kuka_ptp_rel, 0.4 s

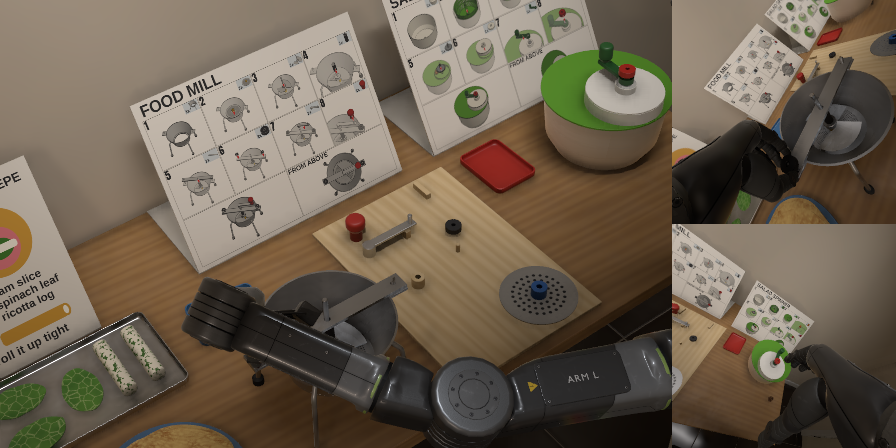R joints 138 14 -70 82 -91 111 -112, 436 -9 442, 0 0 -100, 100 0 0, 96, tips 15 -12 123, 21 106 124, 4 106 125, -13 107 122, -28 104 102. L joints 136 83 -107 41 111 -91 -64, 386 714 183, 1 0 -100, -91 41 -1, 18, tips 18 -31 124, 21 -67 126, 3 -60 125, -12 -59 122, -28 -61 110. Torso joints 196. Base. Camera -566 945 1350, 67 -26 -70, -41 -91 -6

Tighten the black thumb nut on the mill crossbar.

R: PTP_REL {A1 0.00, A2 -0.12, A3 -0.04, A4 -0.12, A5 -0.04, A6 -0.02, A7 -0.03}
L: PTP_REL {A1 -0.17, A2 -0.12, A3 -0.05, A4 -0.30, A5 0.18, A6 0.03, A7 -0.19}
L: GRIP(24.6)
L: SET_thumb({thumb_x 0.6, thumb_y 11.1, thumb_z 2.4})
L: SET_index({index_x 0.3, index_y -9.3, index_z 1.2})
L: SET_middle({middle_x 0.4, middle_y -6.1, middle_z 1.0})
L: SET_ring({ring_x 0.0, ring_y -4.6, ring_z 0.0})
L: SET_little({little_x -0.1, little_y -4.6, little_z 0.0})
